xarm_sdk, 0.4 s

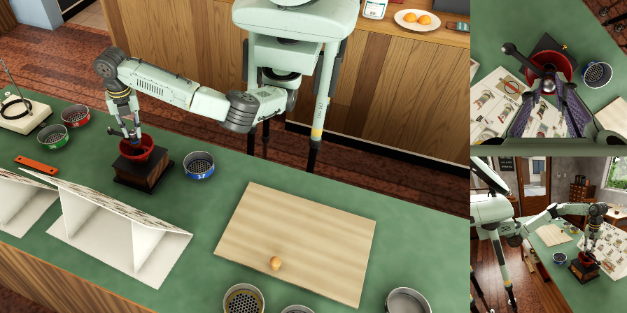R 577 -388 1005, 0 0 -100, -58 81 0, 24. Base. Camera 1274 217 1812, -63 -24 -74, -33 94 -2
arm.set_servo_cartesian([576.8, -387.8, 1005.1, -179.9, 0.2, -144.4])
arm.set_gripper_position(168)
base.move(0.0, 0.0, 0.0)

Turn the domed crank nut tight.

arm.set_servo_cartesian([576.9, -386.8, 1005.1, -179.9, 0.2, -197.0])
arm.set_gripper_position(125)
base.move(-0.1, 0.0, 0.0)
